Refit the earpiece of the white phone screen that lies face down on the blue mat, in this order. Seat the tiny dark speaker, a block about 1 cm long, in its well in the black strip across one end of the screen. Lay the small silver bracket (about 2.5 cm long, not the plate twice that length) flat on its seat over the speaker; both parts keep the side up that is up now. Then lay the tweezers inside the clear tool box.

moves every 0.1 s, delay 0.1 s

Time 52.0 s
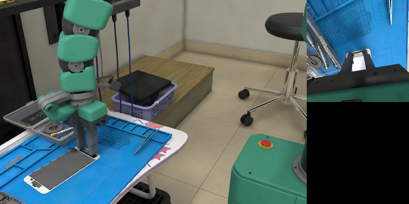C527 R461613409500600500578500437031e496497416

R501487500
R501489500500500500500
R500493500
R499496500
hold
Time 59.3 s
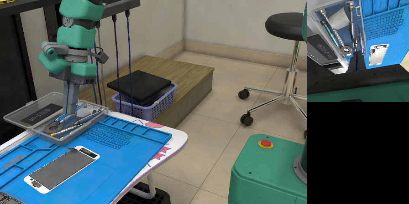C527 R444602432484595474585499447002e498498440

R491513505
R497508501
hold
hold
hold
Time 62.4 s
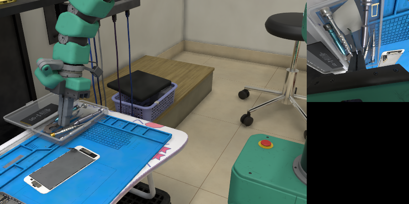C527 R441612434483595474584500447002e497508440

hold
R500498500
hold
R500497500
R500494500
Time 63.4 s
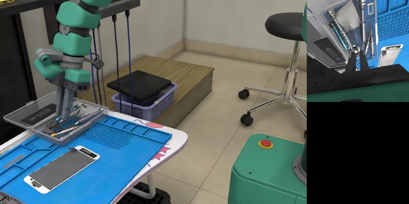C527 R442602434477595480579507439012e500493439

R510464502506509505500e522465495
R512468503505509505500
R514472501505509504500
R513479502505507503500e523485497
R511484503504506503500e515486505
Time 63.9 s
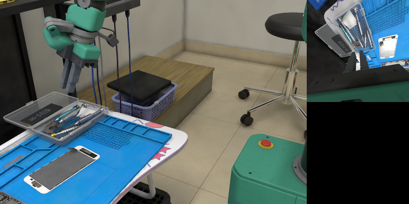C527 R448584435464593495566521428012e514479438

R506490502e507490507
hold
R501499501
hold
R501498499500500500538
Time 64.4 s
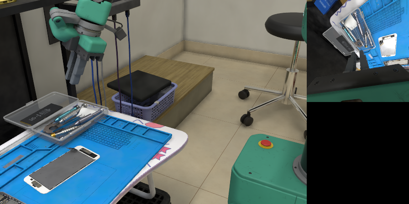C527 R449581436463593498563524426012e516476440

R501499499
hold
hold
hold
hold
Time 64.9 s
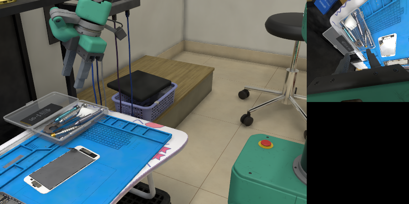C527 R450582435463593498563524426050e516476439

hold
hold
hold
hold
hold
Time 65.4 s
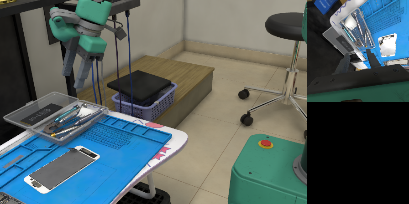C527 R450582436463593498563524426050e516476439

hold
hold
hold
hold
hold
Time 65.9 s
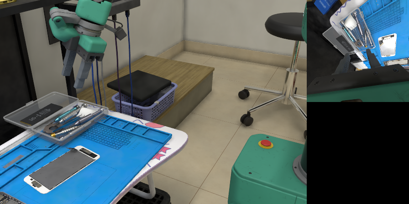C527 R450582436463593498563524426050e516476439

done
